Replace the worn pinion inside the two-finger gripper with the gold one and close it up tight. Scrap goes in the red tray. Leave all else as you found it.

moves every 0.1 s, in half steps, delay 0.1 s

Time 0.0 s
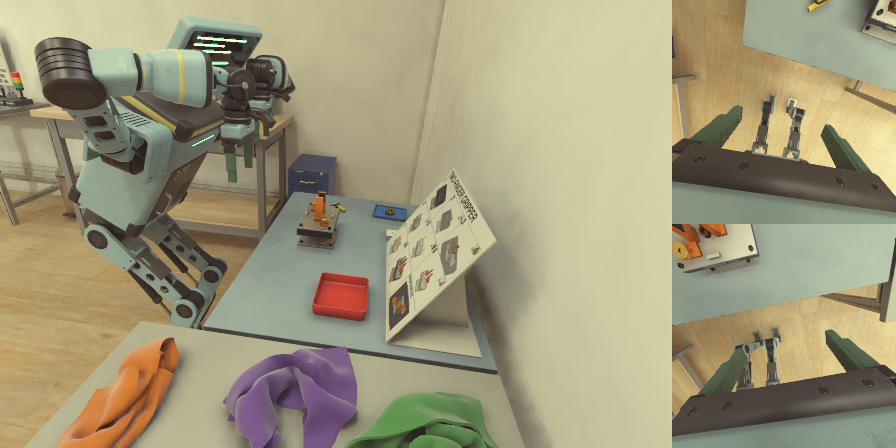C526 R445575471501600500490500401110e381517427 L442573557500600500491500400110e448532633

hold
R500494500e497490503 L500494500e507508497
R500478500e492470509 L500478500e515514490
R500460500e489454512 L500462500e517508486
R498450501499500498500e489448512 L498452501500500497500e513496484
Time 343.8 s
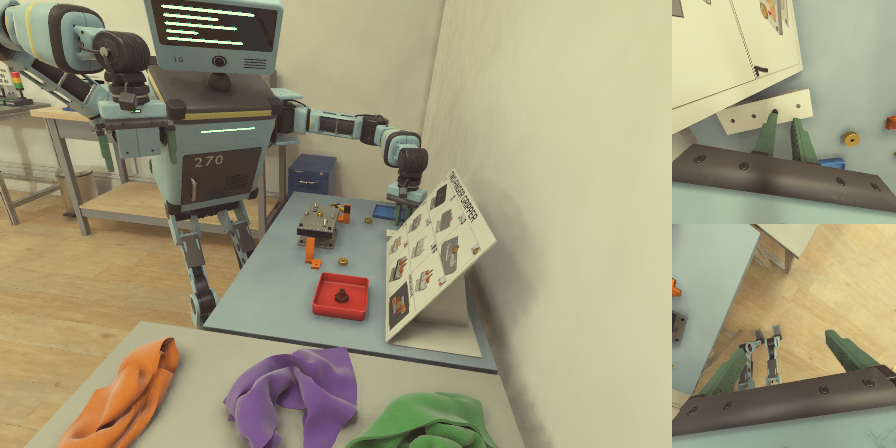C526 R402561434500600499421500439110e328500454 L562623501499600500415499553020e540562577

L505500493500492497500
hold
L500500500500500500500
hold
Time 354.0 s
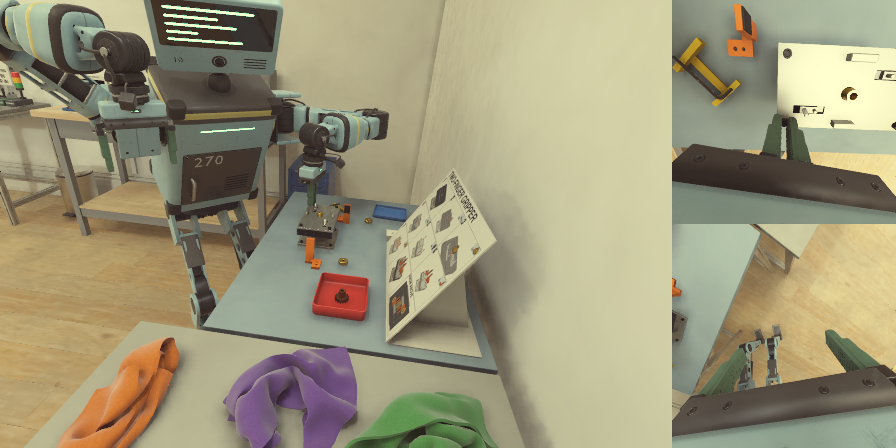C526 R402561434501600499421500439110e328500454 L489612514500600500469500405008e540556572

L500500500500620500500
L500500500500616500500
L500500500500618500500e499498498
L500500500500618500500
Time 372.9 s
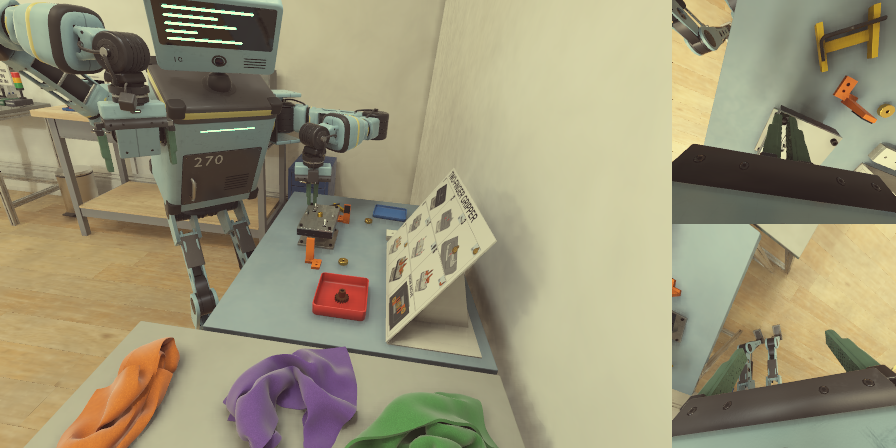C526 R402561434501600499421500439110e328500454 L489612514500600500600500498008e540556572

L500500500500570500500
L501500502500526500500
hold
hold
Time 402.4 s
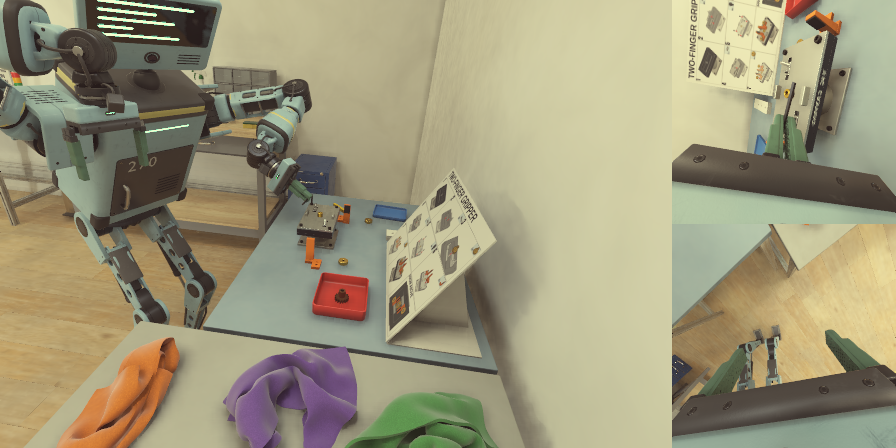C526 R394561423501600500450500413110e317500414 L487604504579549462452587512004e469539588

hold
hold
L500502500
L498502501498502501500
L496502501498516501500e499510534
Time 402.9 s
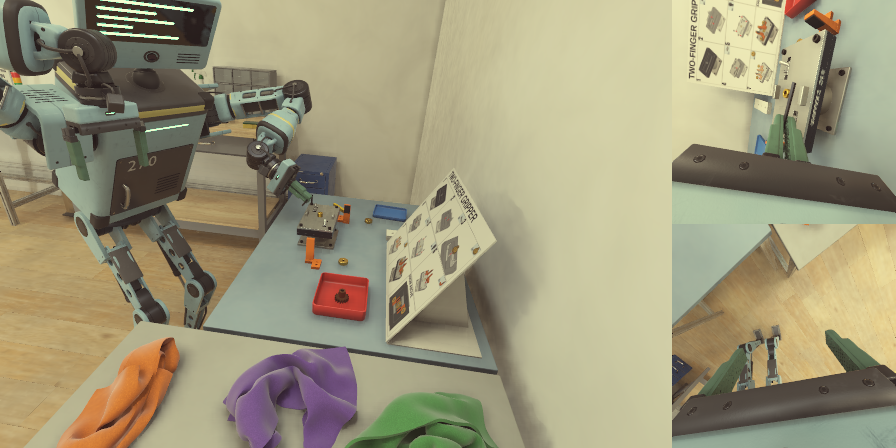C526 R394561423501600500450500414110e317500414 L487605504579549462452587512004e469539587

L493502503501528502500e499524565
L489502506501536502500e495536583
L489502506500538500500e490528583
L489502506500538500500
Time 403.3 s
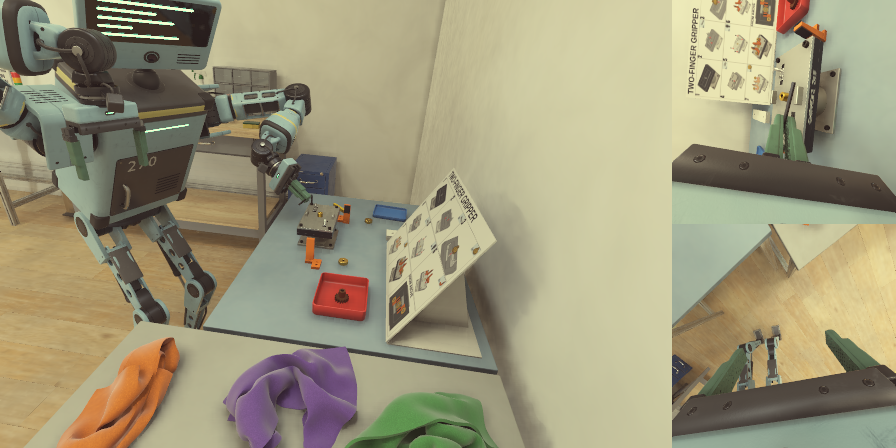C526 R394561423501600500450500413110e317500414 L486605504571549449454587520004e469544599

L489502509502538499500e482514573
L490502510502540499500e475520574
L489502512502540499500
L492502512503538497500
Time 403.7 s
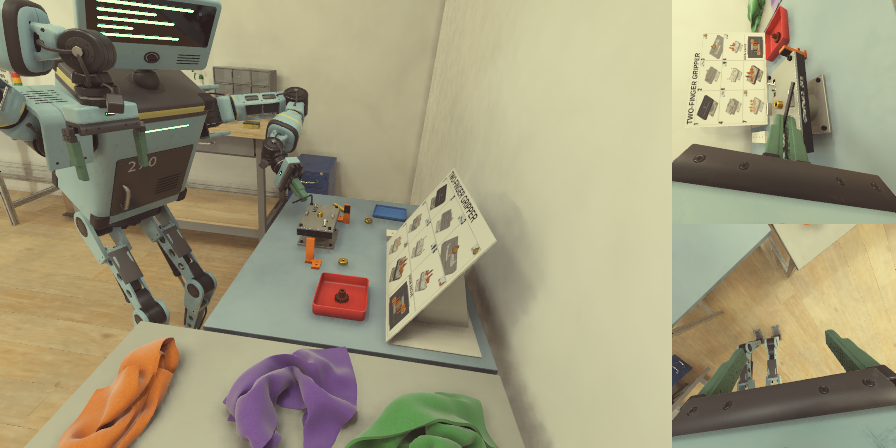C526 R394561423501600500450500414110e317500414 L483605505554548431461587531004e465548614

L493502513503538497500e478500546
L494500515503538497500e481496541
L494500515503538497500
L497500512503524497500
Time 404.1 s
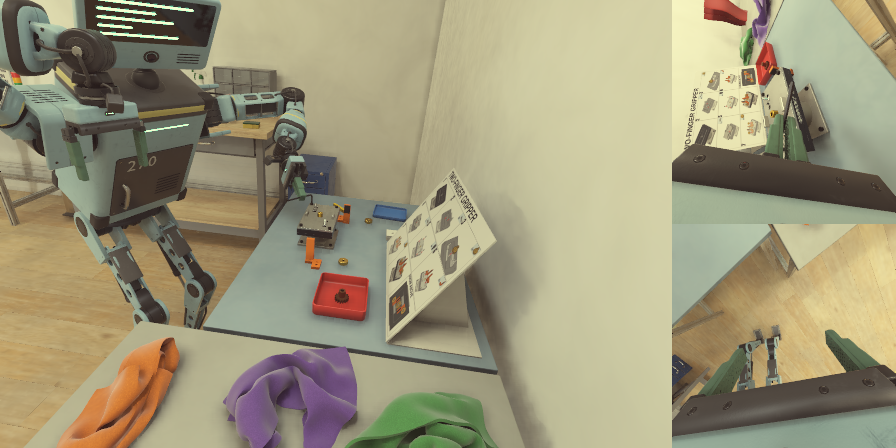C526 R394561423501600500450500414110e317499414 L482605507535548420470587539004e461549624

hold
hold
hold
L504500505502492496500
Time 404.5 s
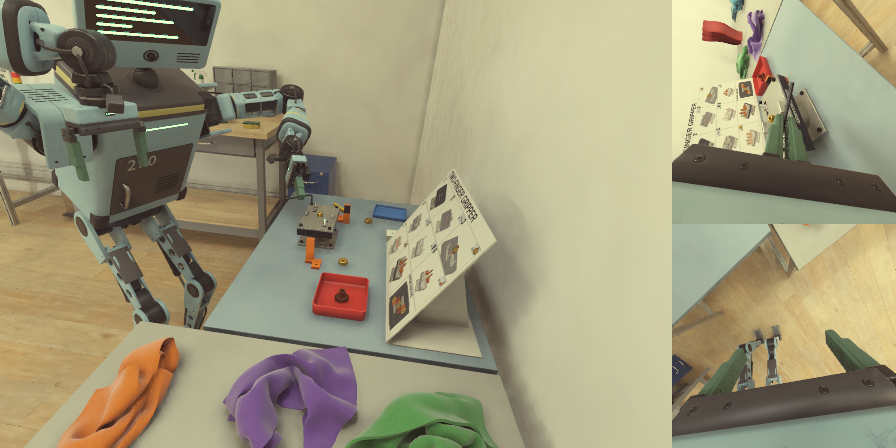C526 R394561423501600500450500414110e317499414 L481605508524548416475587543004e460547625

L505500503502482496500
L508500501503478497500
L508496501503478497500
L507482502503482500500
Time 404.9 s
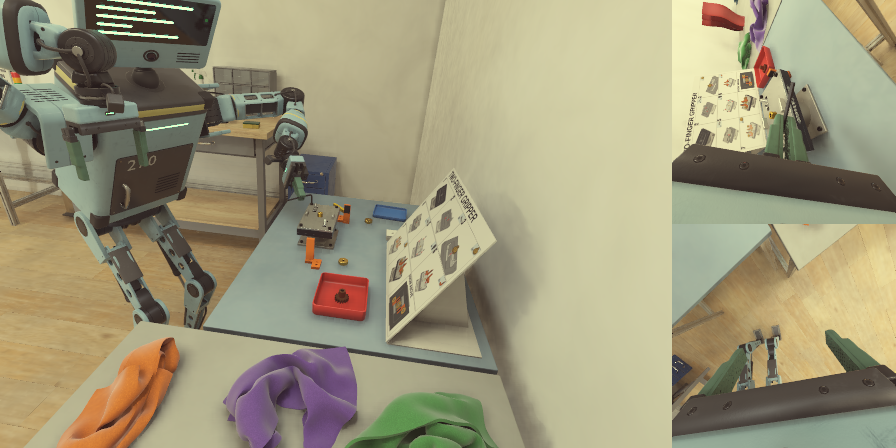C526 R394561423501600500450500414110e317499414 L481605507534549420471587540004e461549624

L507466505505482503500
L508462509513464513500
L511468514520440522500e516430436
L512480521524428530500e517430422
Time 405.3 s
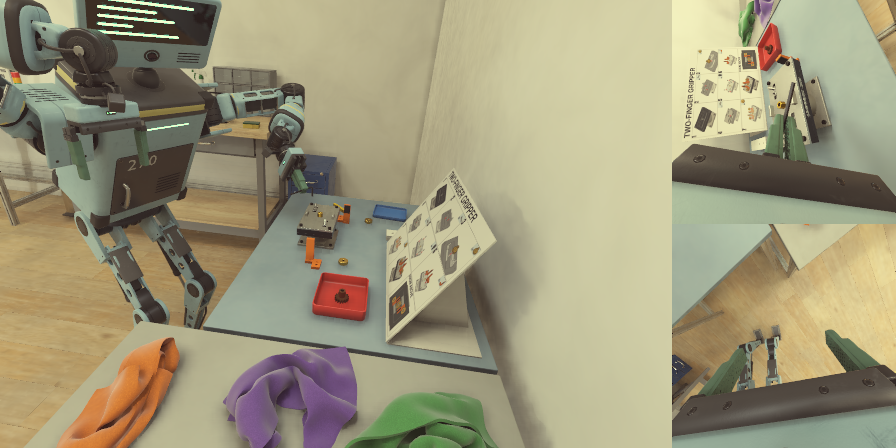C526 R394561424501600499450500413110e317499414 L483598509548557433456582537004e462544621

L512494531522426534500e512444426
L513508538516424536500
L515520544512424537500
L515532544506426539500
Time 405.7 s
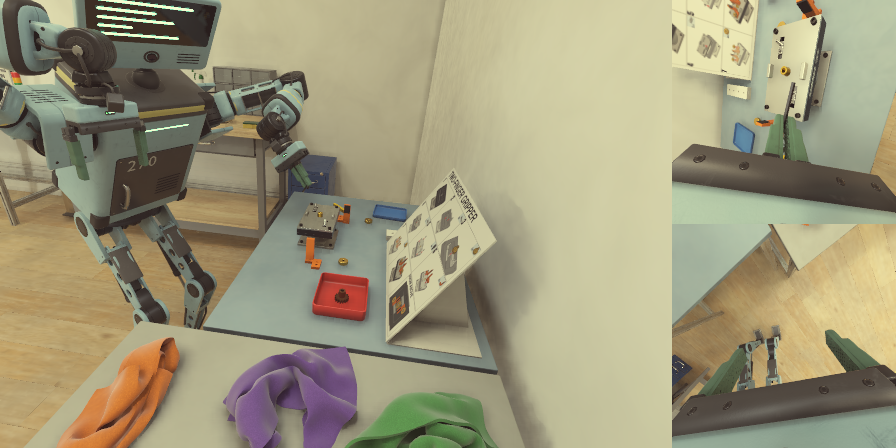C526 R394561423501600500450500413110e317500414 L486598516557577472423562513004e465532606

L514534543499426540500e507506479
L512536544492426537500e505514493
L511532542488426536500e503518507
L511532540484428534500
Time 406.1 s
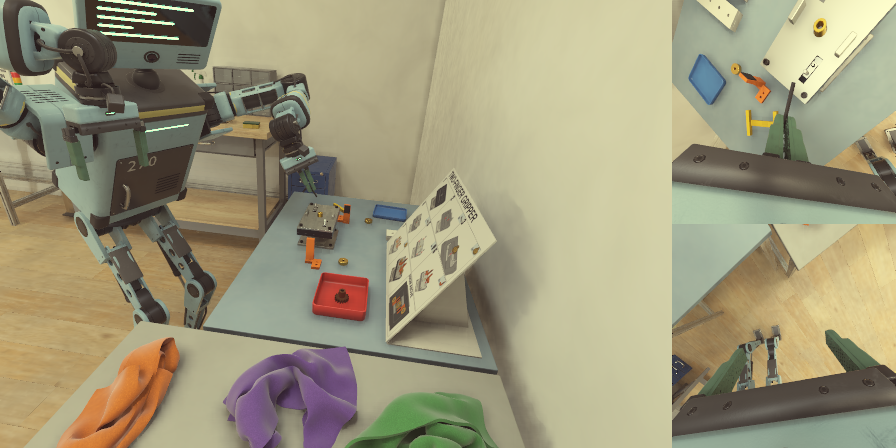C526 R394561423501600500450500413110e317500414 L489605524543590496413540471004e466534601

L512532534479428532500
L512534534474428528500
L515532532470428524500e492530547
L517530530468428518500e487526551
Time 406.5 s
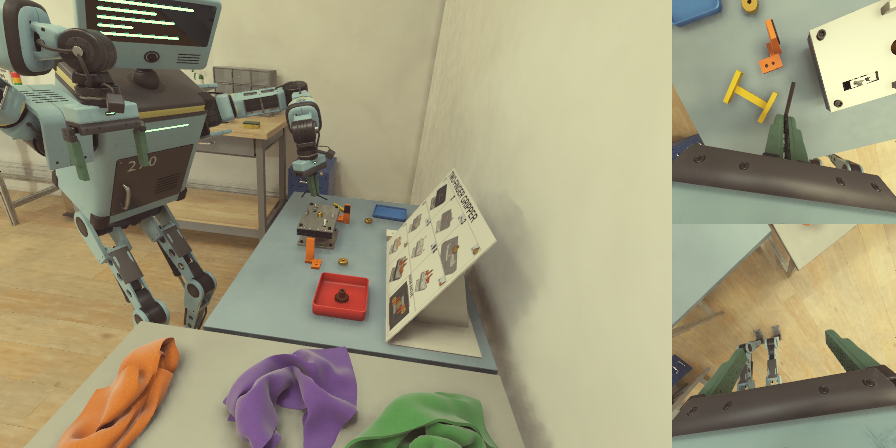C526 R394561423501600500450500414110e317500414 L491613533519598498442509419004e466541607

L517528530464428513500e482530558
L519530531463426509500e477534567
L522528531463428504500e473532565
L525528531462428497500e468530562
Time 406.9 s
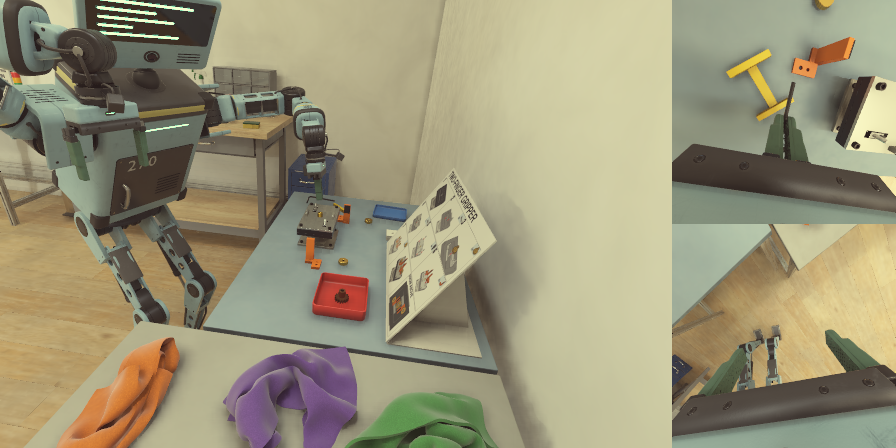C526 R394561423501600500450500414110e317500414 L496619539516597481493482402004e462547620

L525526531464428493500
L527524530466430489500
L525522528469436487500
L515512519480460491500
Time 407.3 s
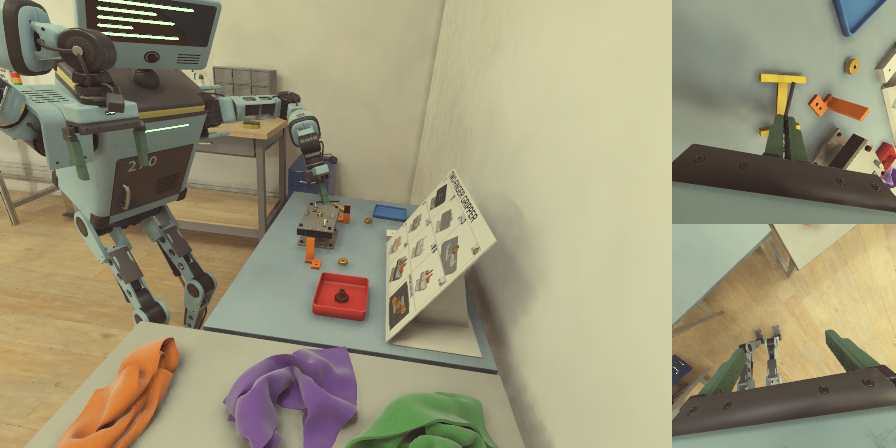C526 R394561423501600500450500413110e317500414 L500624545532590469536459416004e456553632

hold
hold
hold
L501512502505494493500
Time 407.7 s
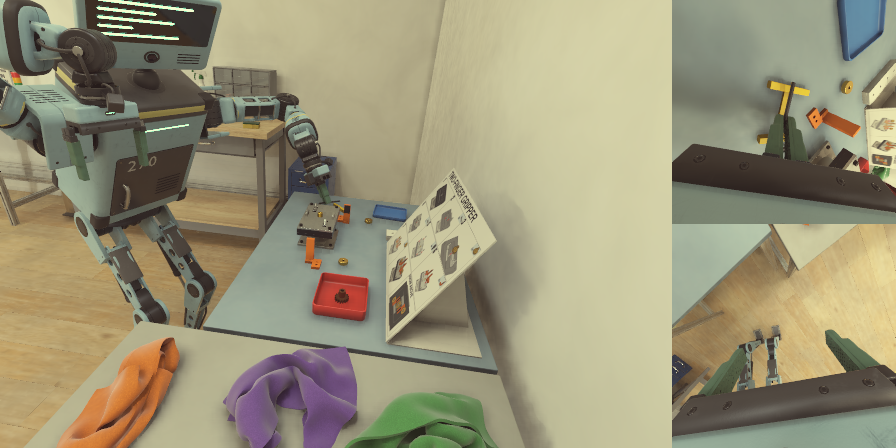C526 R394561423501600500450500414110e317500414 L502626548541585468547450428004e454556635

L501520502506490488500
L500520500505494491500
L500514500
L500508500
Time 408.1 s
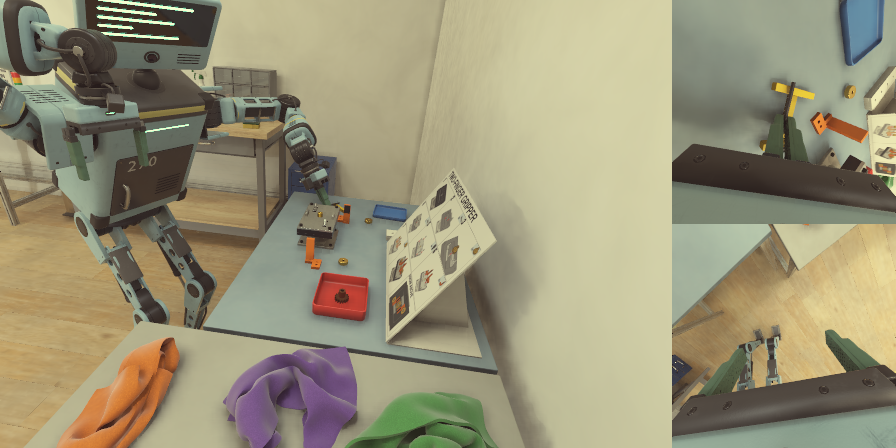C526 R394561423501600500450500414110e317500414 L502629548548584473548450428004e455557633

hold
L501504502500500500500
hold
L501502502500500500510
L501502502500500500509
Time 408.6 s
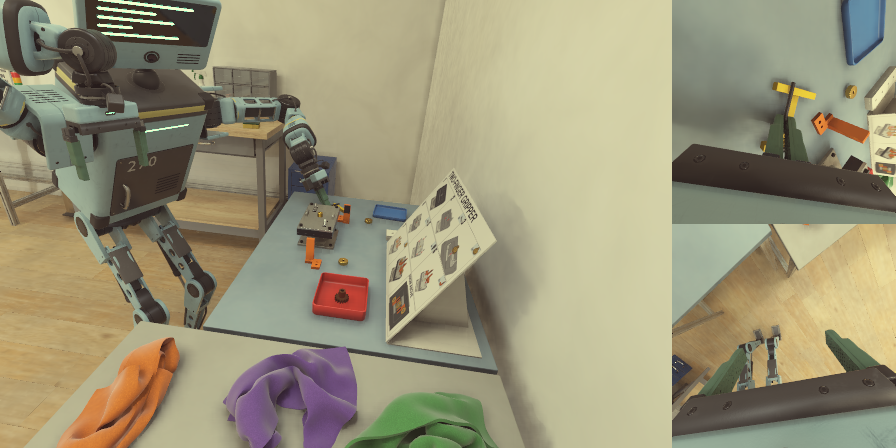C526 R394561423501600500450500413110e317500414 L502629548548583472547449428004e455557633

hold
hold
hold
L494492505
L488480507503500503500
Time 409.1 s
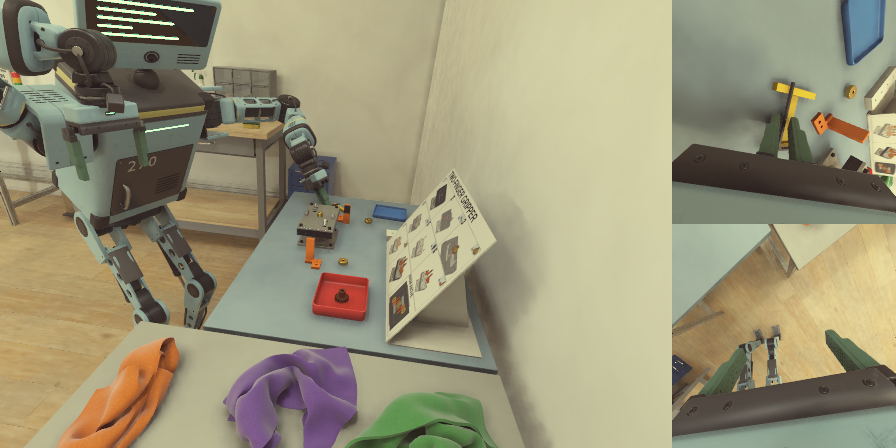C526 R394561423501600500450500414110e317500414 L502629548548583472547449428013e455557633

L487464500509502511500
L485456491515502522500e515468480
L473448473521504532500e531456455
L461446457525506541500e542456431
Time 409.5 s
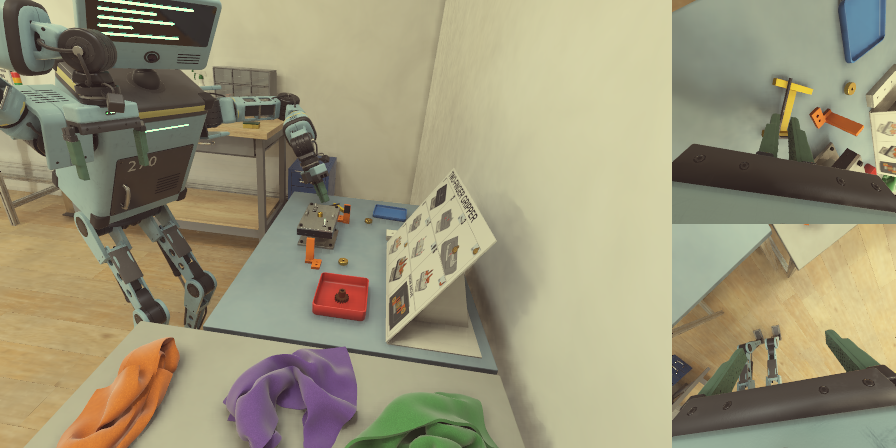C526 R394561424501600500450500413110e317500414 L500624549543587475550455426013e455554633

L454448452527506543500e539456417
L455450454524506540500e535456416
L463458460519506533500e526470427
L473468470514504524500
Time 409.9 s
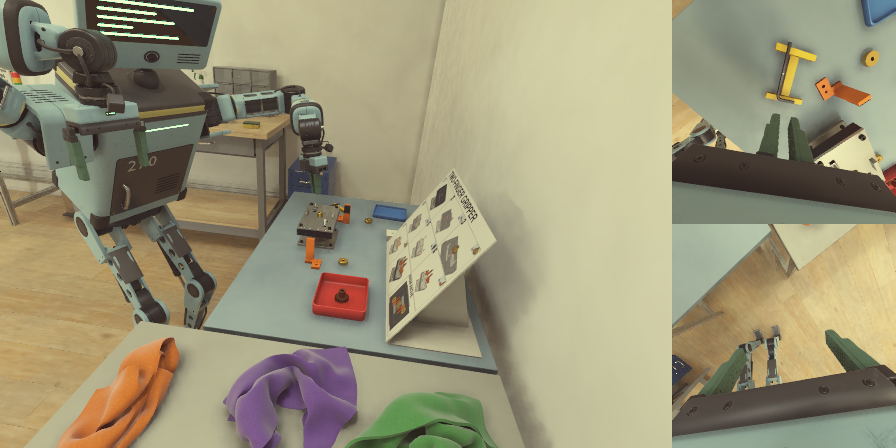C526 R394561423501600500450500414110e317500414 L492613540515598491556484419013e463544617

L485482484508502514500
hold
hold
hold
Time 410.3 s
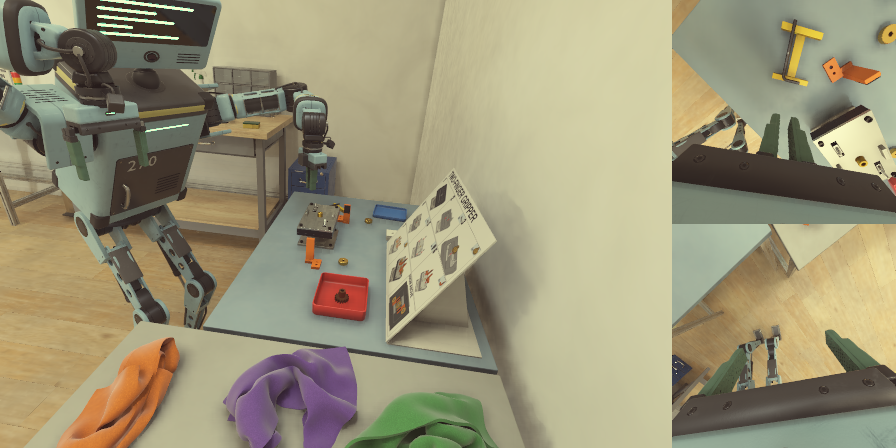C526 R394561423501600500450500413110e317500414 L487607535500600500555500417013e466542609

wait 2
L501502502
hold
L501502502
hold
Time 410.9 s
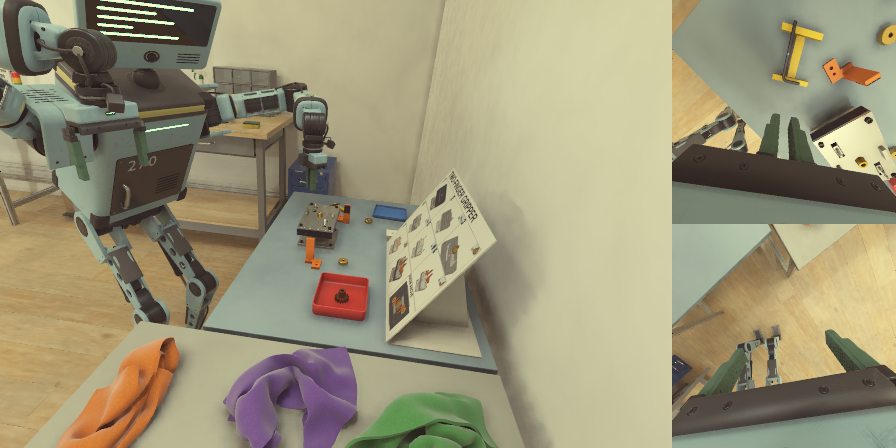C526 R394561423501600500450500414110e317500414 L487607535500600500555500417013e466542609

hold
B501500500
B509502500
L502500499 B523504500
B538506500
B549508500
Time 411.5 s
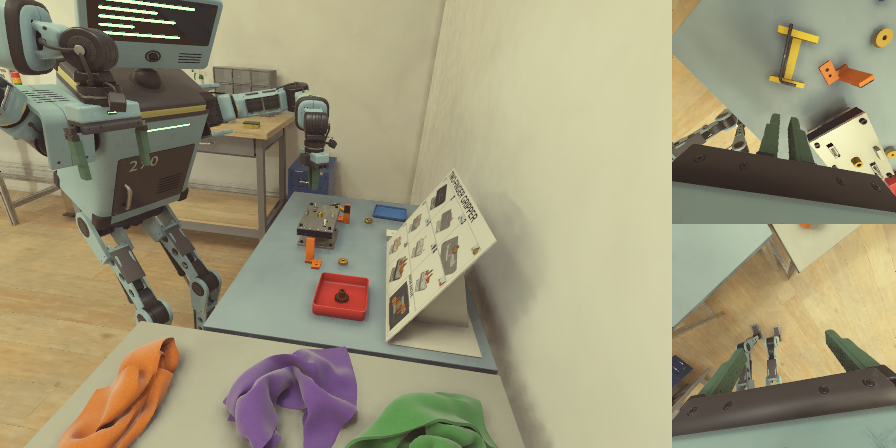C526 R396560422501600499450500413110e321500412 L490607534500600500555499417013e470542608

B553509500
B549509500
B540507500
B525504500
